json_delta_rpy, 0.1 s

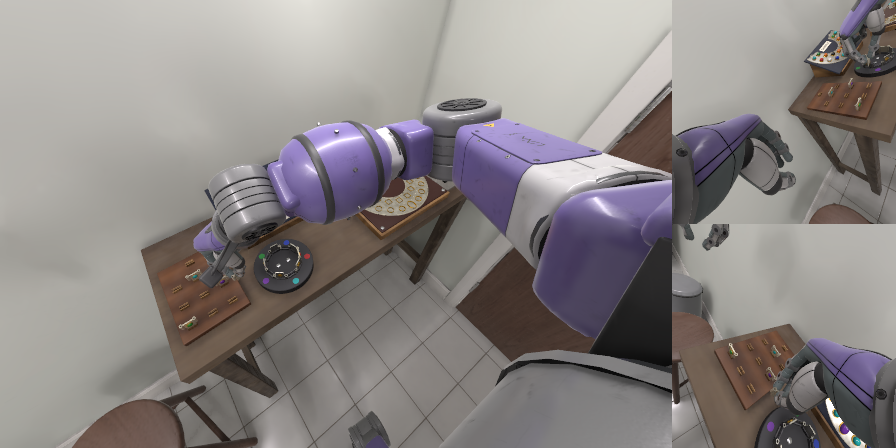R 437 -16 88, -8 -5 -100, 86 50 -9, 0, tips 15 39 123, 24 53 125, 6 53 125, -10 41 57. L 420 316 127, 0 0 -100, -90 44 0, 15, tips 15 -32 124, 23 -62 125, 6 -62 125, -10 -40 66. Base. Head -34 52. Camera 149 -42 508, 51 -34 -79, -56 -83 0

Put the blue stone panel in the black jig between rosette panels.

{"right": {"position": {"x": 2.5, "y": -7.3, "z": -0.3}, "rotation": {"roll": -0.1, "pitch": 0.2, "yaw": 8.7}}, "left": {"grip": 0.16}}
